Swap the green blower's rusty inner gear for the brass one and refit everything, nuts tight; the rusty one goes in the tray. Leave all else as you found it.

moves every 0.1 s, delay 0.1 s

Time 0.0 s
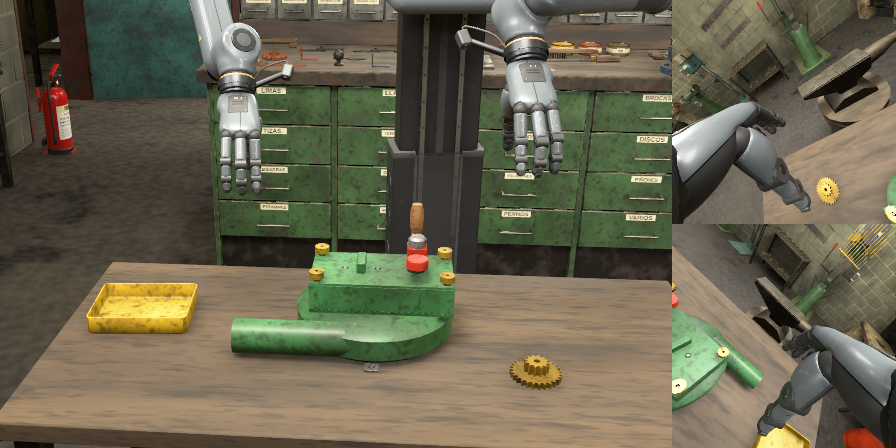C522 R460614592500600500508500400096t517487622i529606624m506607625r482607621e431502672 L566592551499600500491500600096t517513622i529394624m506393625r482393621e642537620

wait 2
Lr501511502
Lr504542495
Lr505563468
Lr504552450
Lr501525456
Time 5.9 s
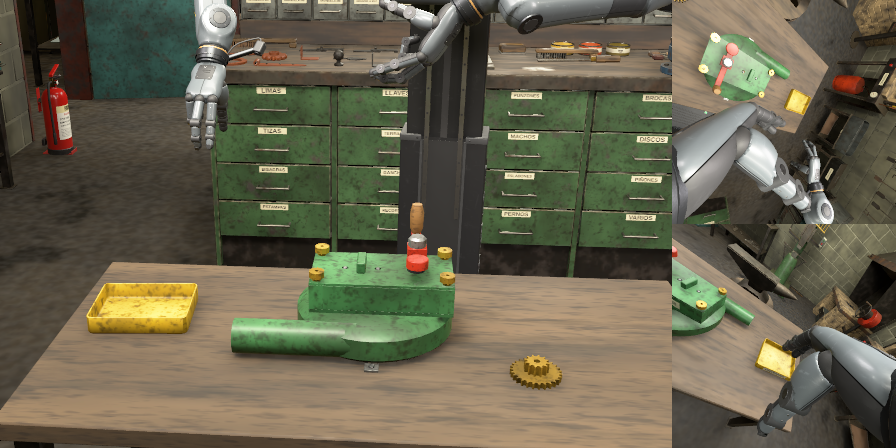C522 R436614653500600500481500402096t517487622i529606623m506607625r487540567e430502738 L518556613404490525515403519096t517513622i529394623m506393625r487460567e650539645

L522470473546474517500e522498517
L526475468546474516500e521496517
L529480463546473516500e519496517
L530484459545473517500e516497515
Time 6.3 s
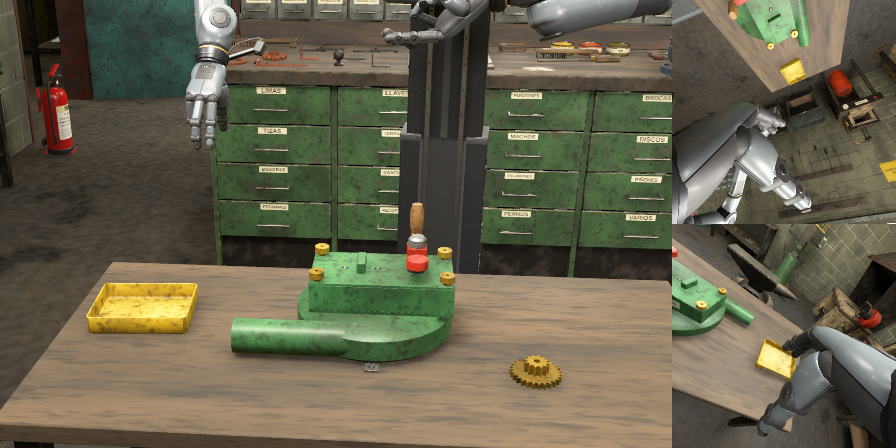C522 R436614653500600500481500402096t517487622i529606623m506607625r487540567e430502738 L529543599411467470543417465096t517513622i529394623m506393625r487460567e659537652

L531486457544473518500e512497512
L531489456542473518500e510497510
L530493459540474517500
L530501464540475515500
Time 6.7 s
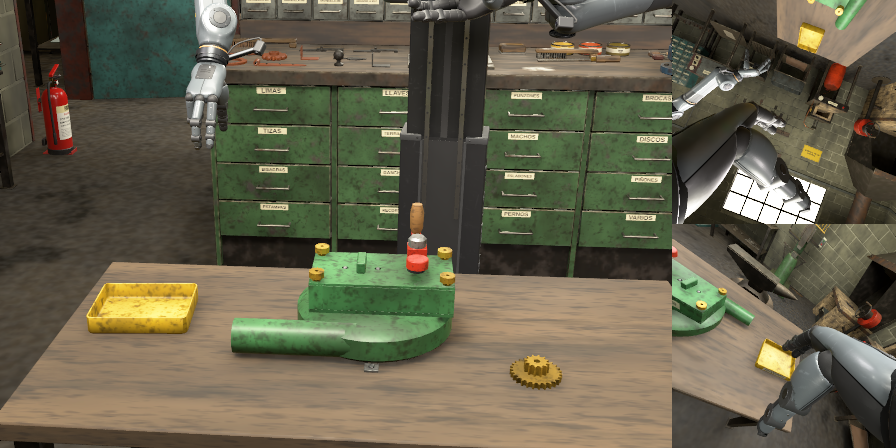C522 R436614653500600500481500402096t517487622i529606623m506607625r487540567e430502738 L544538579441483421578464449096t517513622i529394623m506393625r487460567e663535656

L530508470540477514500
L528515478539478513500e505500506
L526522486538480511500e504502506
L522526496537483509500e504499505
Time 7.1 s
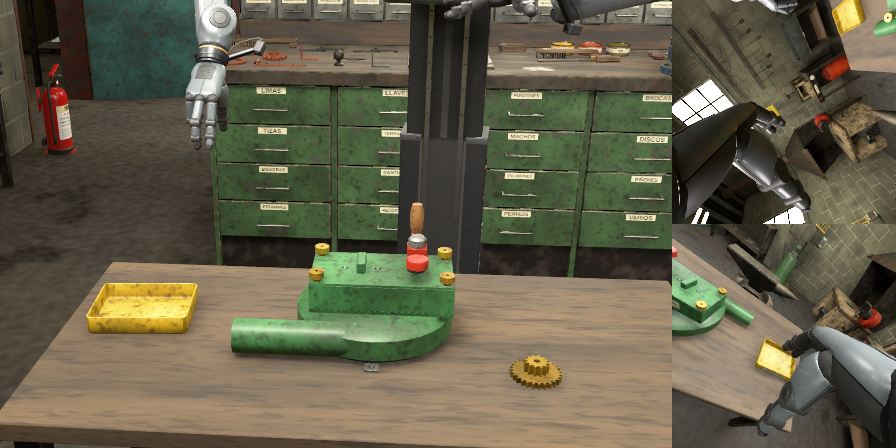C522 R436614653500600500481500402096t517487622i529606623m506607625r487540567e430502738 L558544567470526408596509472096t517513622i529394623m506393625r487460567e665534658

L519528503537484508500e504497504
L517529508535485505500e503498503
L515528514534486503500e503497503
L514527518532488501500e503495502
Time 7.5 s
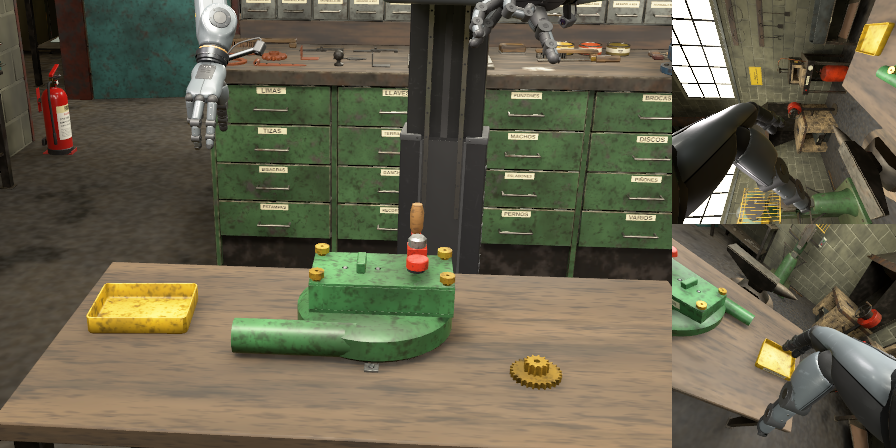C522 R436614653500600500481500402096t517487622i529606623m506607625r487540567e430502738 L567558569485569429596526505096t517513622i529394623m506393625r487460567e667532660

L513525521529490500500e502497502
L512521522527491499500e502498502
L511518523525493497500e501496500
L510515524522494497500e501496500
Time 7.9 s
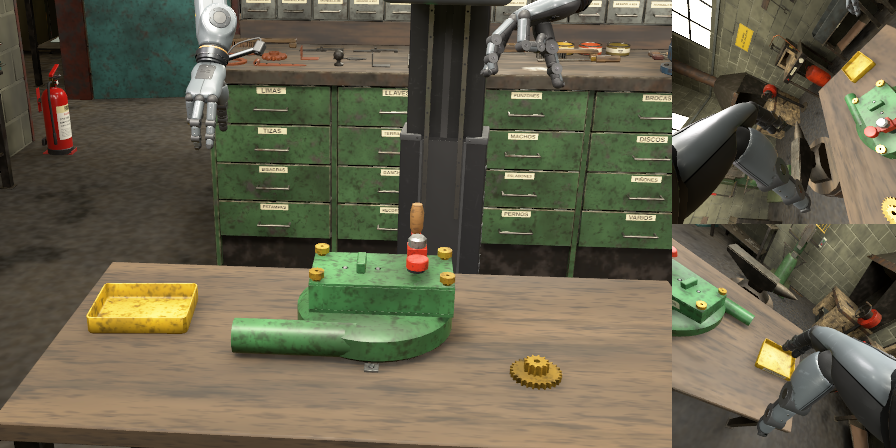C522 R436614653500600500481500402096t517487622i529606623m506607625r487540567e430502738 L573570580493593464593519530096t517513622i529394623m506393625r487460567e667531661

L508511523519496497500e502496501
L506509520516497497500e500499500
L505506517513497497500
L504505514511498498500
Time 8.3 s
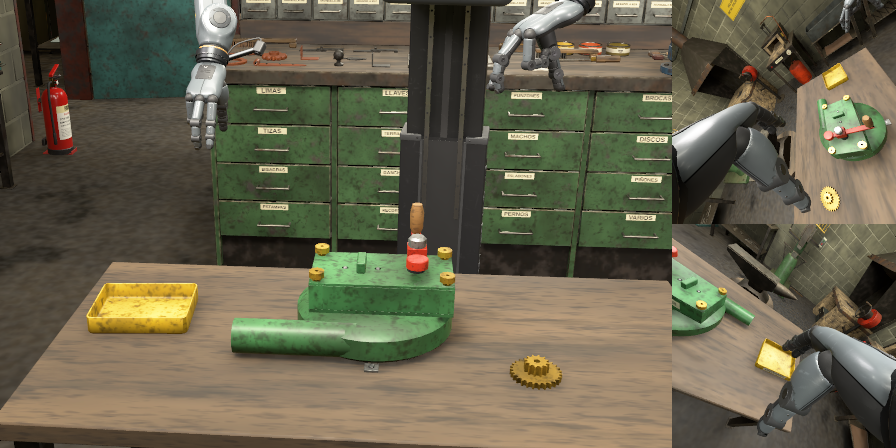C522 R436614653500600500481500402096t517487622i529606623m506607625r487540567e430502738 L576575591498599490592506539096t517513622i529394623m506393625r487460567e668530661

L503502510508499499500
L502501506504499499500
L501500502502500499500
hold
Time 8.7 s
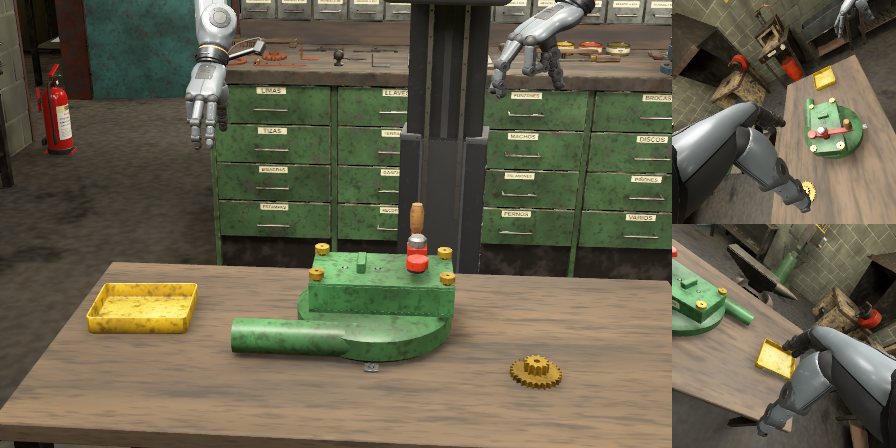C522 R436614653500600500481500402096t517487622i529606623m506607625r487540567e430502738 L577576595500600500591500542096t517513622i529394623m506393625r487460567e668529661

L500500500
hold
hold
R499500500
R496499497499500501500
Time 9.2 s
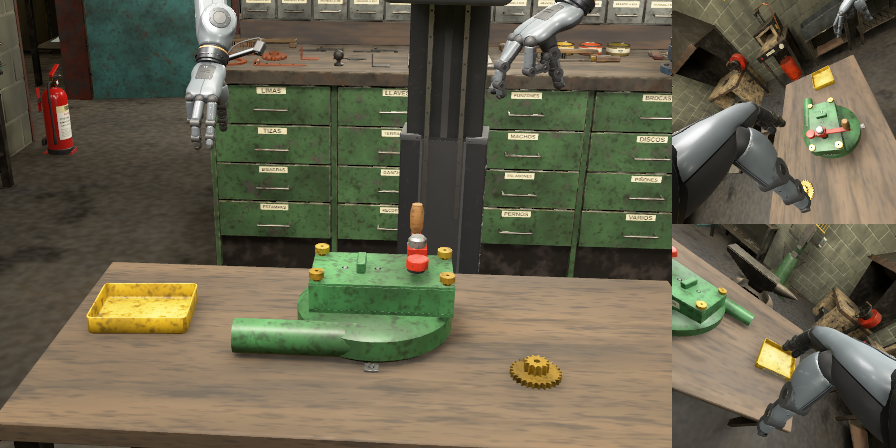C522 R436614653500600500481500402096t517487622i529606623m506607625r487540567e430502738 L577576595500600500591500541096t517513622i529394623m506393625r487460567e668529661

R492497494498501502500
R487495490498501504500e500507504
R482494488498501505500e499509505
R479494486497501506500e499513505
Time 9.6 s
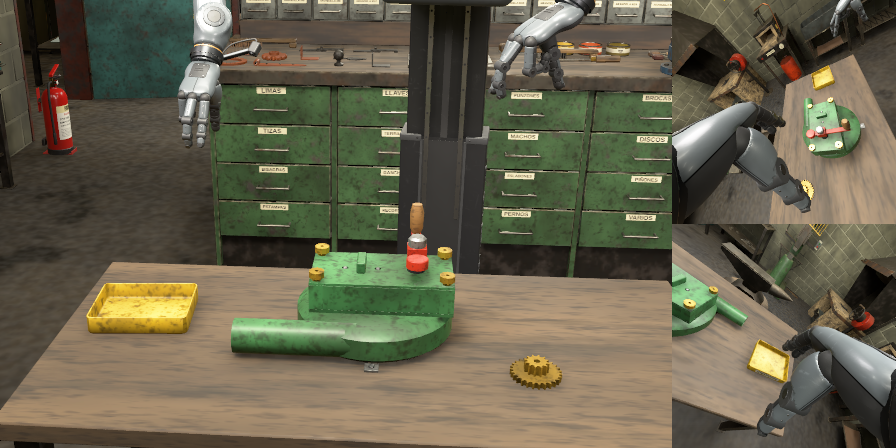C522 R430613649495600497480496402096t517487622i529606623m506607625r487540567e430505739 L577576595500600500591500541096t517513622i529394623m506393625r487460567e668529661

R476493484497502506500e499515506
R473494485498502507500e499517505
R472495484499501507500e499522505
R474498484501501507500e498525503
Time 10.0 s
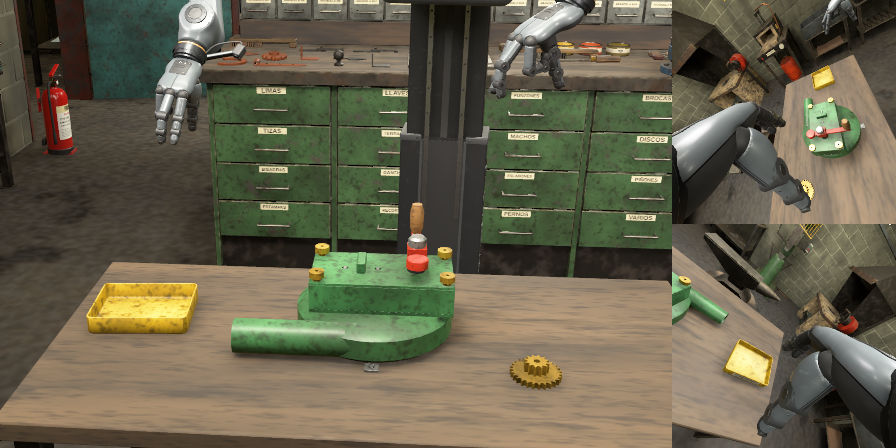C522 R418610642485599494478491403096t517487622i529606623m506607625r487540567e429513741 L577576595500600500591500541096t517513622i529394623m506393625r487460567e668529661

R477500485503500506500e499526498
R481502484504499505500e500527497
R488506484505497504500e500529492
R495509482506494502500e500529487
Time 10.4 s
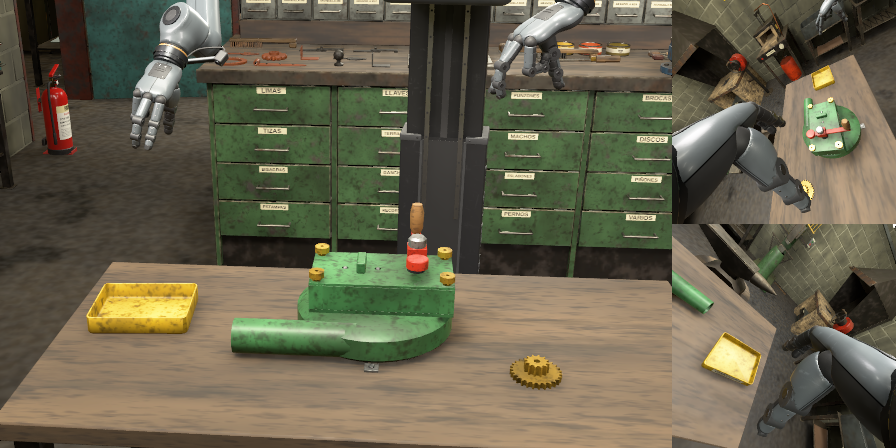C522 R410611636479598500480495402096t517487622i529606623m506607625r487540567e429524739 L577576595500600500591500541096t517513622i529394623m506393625r487460567e668529661

R504511481508491500500e501529484
R513512479508487498500e502528481
R523511475507484496500e503527477
R531509473506482495500e504524474
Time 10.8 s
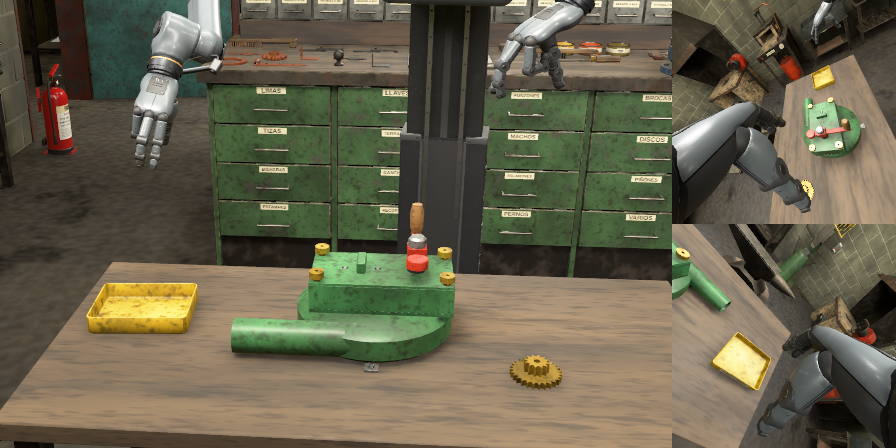C522 R416617627482598507498507400096t517487622i529606623m506607625r487540567e430537731 L577576595500600500591500541096t517513622i529394623m506393625r487460567e668529661

R537507472505479494500e505522473
R541504473504477493500e505518472
R545500473502476493500e505514471
R546496474500476493500e506511472
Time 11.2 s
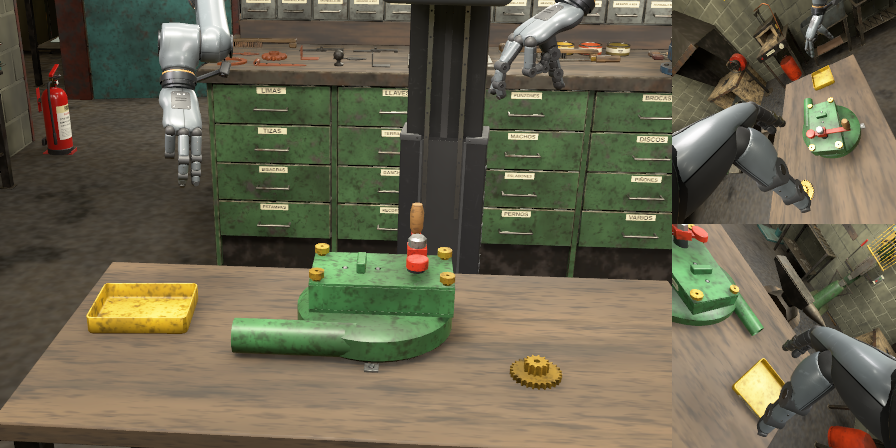C522 R434619615489599509532512406096t517487622i529606623m506607625r487540567e432545718 L577576595500600500591500541096t517513622i529394623m506393625r487460567e668529661

R544494476498478493500
R541493479497480494500
R536492483497482495500
R530492487497485496500
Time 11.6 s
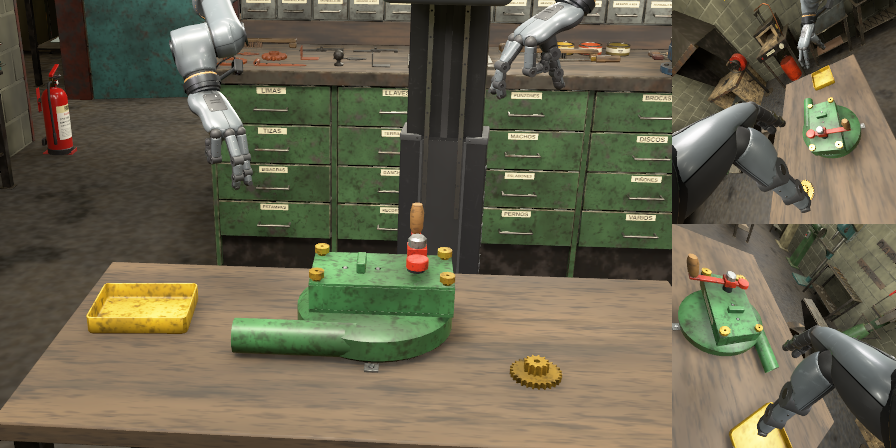C522 R453616605496600503560505420096t517487622i529606623m506607625r487540567e435549708 L577576595500600500591500541096t517513622i529394623m506393625r487460567e668529661

R523493490498489497500e503500487
R514495494498493497500e501498491
R506497497499496498500
hold
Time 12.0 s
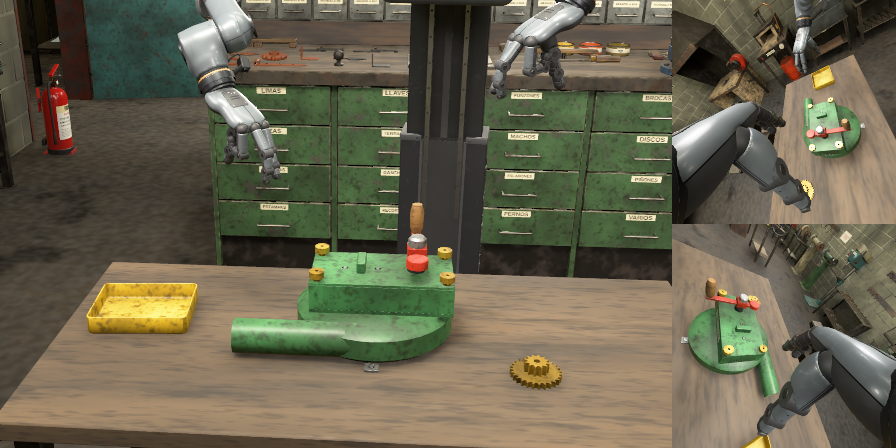C522 R460614602500600500570500428096t517487622i529606623m506607625r487540567e436549704 L577576595500600500591500541096t517513622i529394623m506393625r487460567e668529661

hold
hold
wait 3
Re499502501 Le500503500
hold
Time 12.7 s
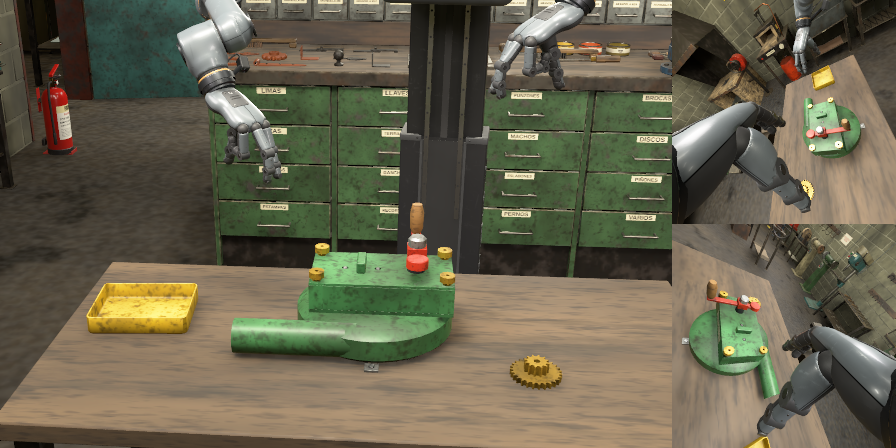C522 R460614602500600500570500428096t517487622i529606623m506607625r487540567e436549704 L577576595500600500591500541096t517513622i529394623m506393625r487460567e668530661

Re498504501 Le501505500
R501499500e498505501 Le501505500
Re498506501 Le501506500
R500499500e498506501 L500499500e501506499
